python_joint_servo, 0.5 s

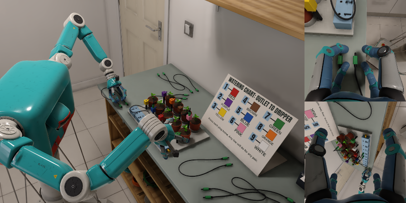R joints 70 38 -26 75 83 -86 -127, 604 -139 249, 25 60 -76, -96 24 -12, 126, tips 0 -73 123, 72 0 123, 0 72 123, -72 0 123. L joints 45 113 -86 132 158 -12 43, 316 370 52, 42 -56 -72, -25 -83 50, 40, tips 0 27 123, 26 0 123, 0 -27 123, -27 0 123. Torso joints 415. Base. Camera 604 -938 1003, -6 81 -59, 100 8 0
right.servo_j([1.219, 0.658, -0.461, 1.312, 1.448, -1.505, -2.217])
right.gripper.move(0.126)
right.move_thumb(0.000, -0.073, 0.123)
right.move_index(0.072, 0.000, 0.123)
right.move_middle(0.000, 0.072, 0.123)
right.move_ring(-0.072, 0.000, 0.123)
left.servo_j([0.777, 1.972, -1.496, 2.302, 2.763, -0.218, 0.746])
left.gripper.move(0.040)
left.move_thumb(0.000, 0.027, 0.123)
left.move_index(0.026, 0.000, 0.123)
left.move_middle(0.000, -0.027, 0.123)
left.move_ring(-0.027, 0.000, 0.123)
torso.move(0.415)
base.move(0.000, 0.000, 0.000)

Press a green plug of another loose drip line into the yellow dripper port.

left.servo_j([0.778, 1.953, -1.534, 2.287, 2.847, -0.207, 0.633])
left.move_index(0.027, 0.000, 0.123)
